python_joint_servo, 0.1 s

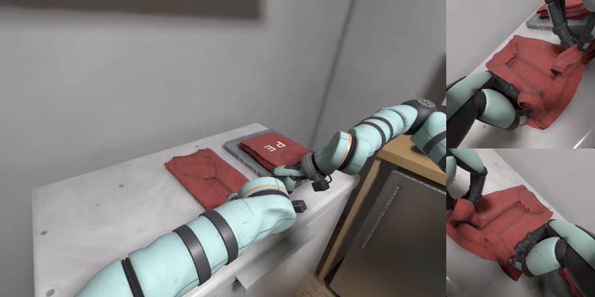R joints 110 62 -77 129 87 -87 119, 502 -51 54, 2 16 -99, 99 14 4, 0, tips 15 37 102, 17 50 106, 5 48 105. L joints 95 61 -64 130 84 -95 116, 504 67 37, 3 -16 -99, -99 14 -5, 0, tips 14 -35 103, 18 -47 104, 3 -48 104. Torso joints 118. Base. Camera 257 325 447, 67 -53 -51, -60 -80 5
right.servo_j([1.916, 1.079, -1.344, 2.249, 1.515, -1.525, 2.077])
right.gripper.move(0.000)
right.move_thumb(0.015, 0.037, 0.102)
right.move_index(0.017, 0.050, 0.106)
right.move_middle(0.005, 0.048, 0.105)
left.servo_j([1.660, 1.073, -1.122, 2.277, 1.471, -1.663, 2.033])
left.gripper.move(0.000)
left.move_thumb(0.014, -0.035, 0.103)
left.move_index(0.018, -0.047, 0.104)
left.move_middle(0.003, -0.048, 0.104)
torso.move(0.118)
base.move(0.000, 0.000, 0.000)

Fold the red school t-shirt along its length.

right.servo_j([1.933, 1.082, -1.335, 2.219, 1.550, -1.525, 2.052])
right.move_thumb(0.018, 0.067, 0.084)
right.move_index(0.016, 0.024, 0.093)
right.move_middle(0.004, 0.036, 0.099)
left.servo_j([1.693, 1.079, -1.107, 2.235, 1.530, -1.662, 1.989])
left.move_thumb(0.015, -0.051, 0.096)
left.move_index(0.017, -0.035, 0.099)
left.move_middle(0.003, -0.045, 0.103)
